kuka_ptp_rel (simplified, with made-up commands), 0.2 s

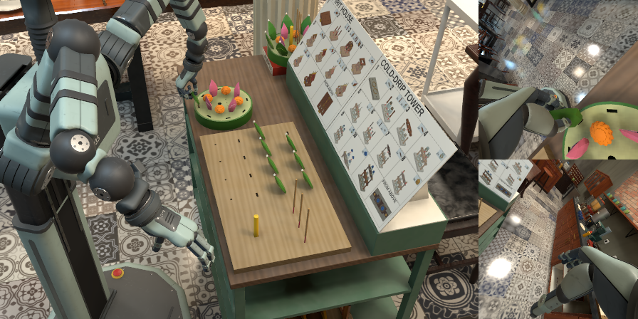R joints 155 -18 -61 118 -61 -15 -7, 444 -330 438, 0 0 -100, 100 0 0, 81, tips 13 -10 103, 18 89 104, 3 90 105, -11 90 102. L joints 150 58 -52 103 16 -26 131, 155 567 98, 31 15 -94, 83 44 35, 6, tips 13 -29 104, 20 -47 105, 6 -48 105, -8 -35 52. Torso joints 792. Base. Camera 695 -876 1214, -19 71 -68, 97 24 -2

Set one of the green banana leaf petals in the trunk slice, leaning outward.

L: PTP_REL {A1 -0.45, A2 0.45, A3 0.60, A4 -0.22, A5 0.22, A6 0.28, A7 0.04}
L: GRIP(0.0)
L: SET_thumb({thumb_x -1.0, thumb_y -0.1, thumb_z 0.0})
